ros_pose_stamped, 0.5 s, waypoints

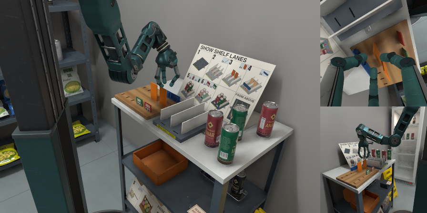R 327 319 138, 1 1 -100, -92 39 -1, 33, tips 0 -25 153, 22 12 153, -21 12 153. Base. Camera 190 -748 600, 9 87 -48, 100 -9 2
pose: {position: {x: 0.3267, y: 0.3189, z: 0.1378}, orientation: {x: -0.552, y: 0.833, z: -0.001, w: 0.007}}
gripper: {position: 0.0329}
thumb: {thumb_x: 0.0000, thumb_y: -0.0248, thumb_z: 0.1527}
index: {index_x: 0.0215, index_y: 0.0124, index_z: 0.1526}
middle: {middle_x: -0.0213, middle_y: 0.0123, middle_z: 0.1526}
base: {forward: 0.0000, left: 0.0000, turn_left: 0.000}

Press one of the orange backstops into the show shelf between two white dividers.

pose: {position: {x: 0.3208, y: 0.3286, z: 0.1259}, orientation: {x: -0.526, y: 0.851, z: 0.000, w: 0.003}}
gripper: {position: 0.0334}
thumb: {thumb_x: 0.0000, thumb_y: -0.0247, thumb_z: 0.1523}
index: {index_x: 0.0207, index_y: 0.0117, index_z: 0.1527}
middle: {middle_x: -0.0207, middle_y: 0.0126, middle_z: 0.1526}
base: {forward: 0.0003, left: 0.0000, turn_left: 0.000}
